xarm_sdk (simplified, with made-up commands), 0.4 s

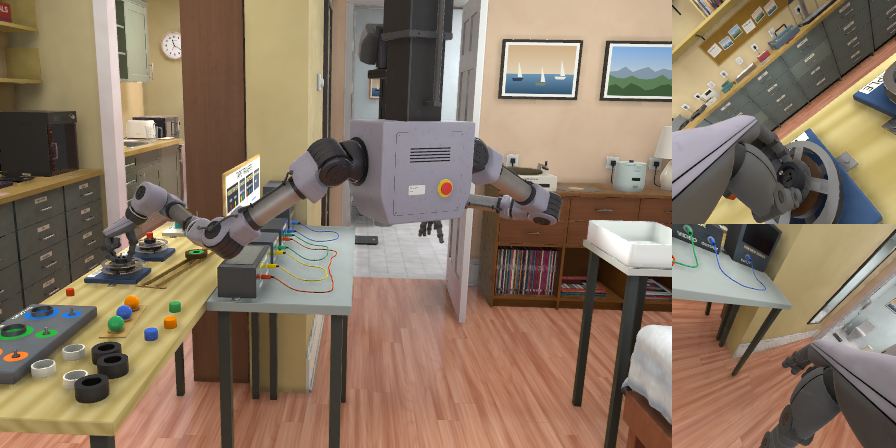R 416 -394 52, 0 0 -100, 100 0 0, 96, tips 15 -12 123, 26 105 124, 5 106 125, -16 106 122, -40 102 103. L 525 688 65, 1 2 -100, -50 -87 -2, 28, tips 15 -20 124, 22 -64 126, 5 -63 124, -12 -42 57, -27 -39 52. Base. Camera -1269 873 555, 87 -45 -22, -45 -89 2
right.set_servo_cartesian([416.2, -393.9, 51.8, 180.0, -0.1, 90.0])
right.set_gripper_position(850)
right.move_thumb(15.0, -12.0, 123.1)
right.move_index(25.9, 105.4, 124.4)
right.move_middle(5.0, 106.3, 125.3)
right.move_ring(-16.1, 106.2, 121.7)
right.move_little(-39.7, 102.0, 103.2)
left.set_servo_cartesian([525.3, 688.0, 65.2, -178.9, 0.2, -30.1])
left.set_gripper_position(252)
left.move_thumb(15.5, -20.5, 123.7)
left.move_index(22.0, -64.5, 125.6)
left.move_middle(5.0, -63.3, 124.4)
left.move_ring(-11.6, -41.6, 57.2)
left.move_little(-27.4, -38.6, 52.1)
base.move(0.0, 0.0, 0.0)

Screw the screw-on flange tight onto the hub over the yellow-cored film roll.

right.set_servo_cartesian([414.8, -396.0, 52.2, 180.0, 0.0, 90.0])
left.set_servo_cartesian([522.8, 684.4, 55.2, -179.6, 0.1, -56.3])
left.set_gripper_position(119)
left.move_thumb(19.3, -59.3, 108.9)
left.move_index(20.0, -41.3, 117.0)
left.move_middle(5.0, -42.4, 114.6)
left.move_ring(-11.5, -42.0, 56.4)
left.move_little(-27.3, -39.4, 51.0)
